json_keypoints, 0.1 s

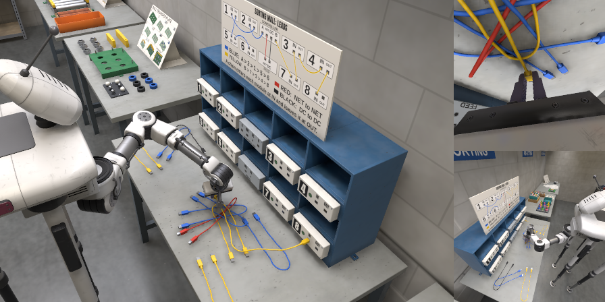R 685 50 39, 10 45 -89, -98 21 0, 14. Base. Camera 153 -964 1173, 39 68 -62, 87 -50 0
{"arm": {"points": [672.8, -4.0, 145.5, 701.2, 46.3, 39.0, 668.3, 53.3, 38.8]}, "base": [0.0, 0.0, 0.000]}

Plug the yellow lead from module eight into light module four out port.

{"arm": {"points": [671.1, -34.7, 182.8, 698.3, 15.8, 77.0, 679.3, 21.8, 76.8]}, "base": [-0.1, 0.0, 0.000]}
